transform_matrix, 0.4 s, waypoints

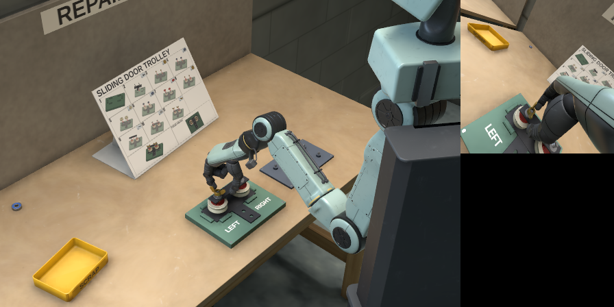R 464 317 108, 0 0 -100, 52 85 0, 22, tips 19 26 149, 20 83 150, 8 52 89, -13 49 80. Base. Camera -1002 542 1390, 78 -13 -62, -16 -99 1
matrix: -0.854 0.521 -0.004 0.464 0.521 0.854 -0.003 0.317 0.002 -0.004 -1.000 0.108; gripper: 0.022; thumb: 0.019 0.026 0.149; index: 0.020 0.083 0.150; middle: 0.008 0.052 0.089; ring: -0.013 0.049 0.080
base: 0.000 0.000 0.000

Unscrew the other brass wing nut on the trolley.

matrix: -0.856 0.518 -0.004 0.437 0.518 0.856 0.000 0.324 0.004 -0.002 -1.000 0.109; gripper: 0.024; index: 0.018 0.088 0.150
base: 0.000 0.000 0.001
